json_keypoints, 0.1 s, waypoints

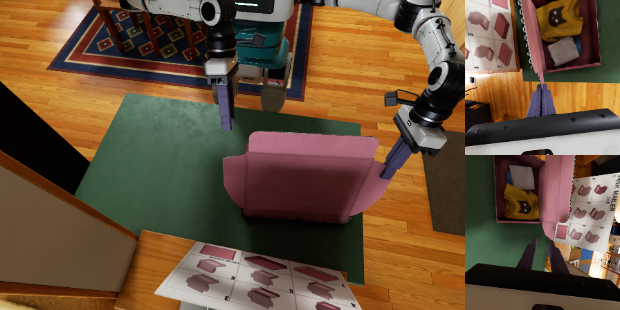R 591 52 335, 49 15 -86, 87 1 50, 31. L 621 469 263, 35 -9 -93, -94 -11 -34, 2. Base. Camera 986 180 903, -46 -15 -87, -22 97 -5
{"right": {"points": [532.5, 34.8, 437.8, 569.1, 51.9, 322.0, 613.5, 52.7, 347.4]}, "left": {"points": [579.9, 478.9, 375.2, 610.8, 467.4, 259.3, 631.7, 469.7, 266.8]}, "base": [0.0, 0.0, 0.000]}

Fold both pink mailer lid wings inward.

{"right": {"points": [531.4, 34.6, 437.8, 567.9, 51.7, 322.0, 612.4, 52.4, 347.4]}, "left": {"points": [576.4, 480.9, 365.2, 614.9, 469.0, 251.5, 635.9, 470.8, 260.8]}, "base": [-0.5, 0.0, 0.000]}
